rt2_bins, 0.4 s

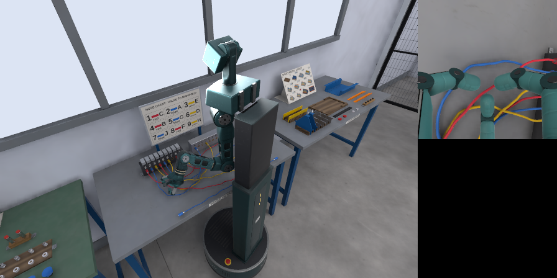R 277 293 70, 53 30 -79, 78 -55 31, 21, tips 0 -19 136, 16 9 137, -16 9 137. Base. Camera -491 653 1030, 57 -55 -62, -73 -68 -8

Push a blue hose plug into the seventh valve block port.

0 75 125 125 125 133 184 218 128 128 128 128 128 128 128 128 128 128 128 128
